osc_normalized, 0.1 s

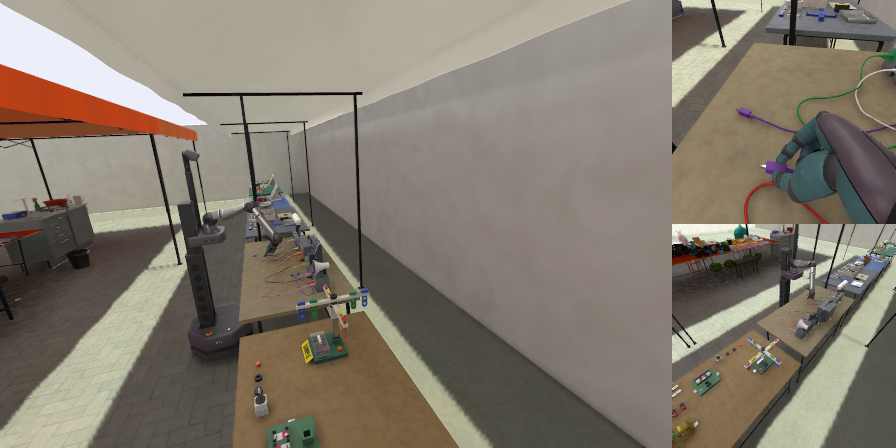R 452 -155 47, -54 12 -83, 21 98 0, 0, tips 13 36 124, 16 57 125, 7 44 70, -10 40 62, -21 39 56. Base. Camera 386 -2406 882, 28 92 -27, 95 -31 -5

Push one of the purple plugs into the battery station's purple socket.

[0.008, -0.009, 0.008, 0.000, 0.000, 0.000, 0.99, 0.000, 0.000, 0.000, 0.000, 0.000, 0.000, 0.000, 0.001, -0.011, 0.000, 0.000, -0.008, 0.000, 0.000, 0.000, 0.000, 0.000, 0.000]
